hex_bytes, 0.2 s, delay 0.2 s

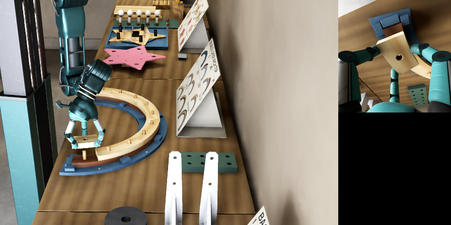R -263 830 1421, 0 100 -1, 75 0 67, 64, tips 0 -39 152, 38 22 152, -33 19 152. Base. Camera 1788, 1 45 89, 100 -2 0

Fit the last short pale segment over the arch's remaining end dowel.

8057FF8207F77FB80DABB80080080080C8008007F3800800800800800
